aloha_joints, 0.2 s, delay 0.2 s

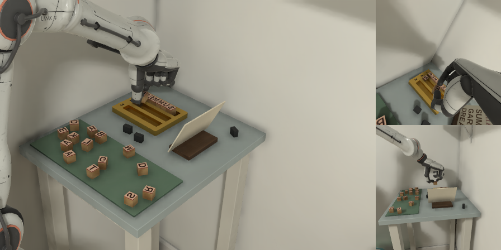R joints -2 10 111 31 22 -42, 682 95 97, 9 15 -98, 98 16 11, 7, tips 25 47 154, 25 86 157, 9 64 89, -14 60 80, -31 59 72. Torso joints 386. Camera -270 -539 769, 74 38 -55, 49 -87 6
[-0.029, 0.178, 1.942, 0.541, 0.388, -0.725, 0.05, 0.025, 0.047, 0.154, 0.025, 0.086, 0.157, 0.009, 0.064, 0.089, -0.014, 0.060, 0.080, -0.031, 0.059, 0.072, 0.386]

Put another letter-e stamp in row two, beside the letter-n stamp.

[-0.121, 0.228, 1.908, 0.016, 0.248, 0.030, 0.00, 0.025, 0.052, 0.153, 0.026, 0.081, 0.155, 0.009, 0.064, 0.089, -0.014, 0.061, 0.080, -0.030, 0.059, 0.072, 0.386]
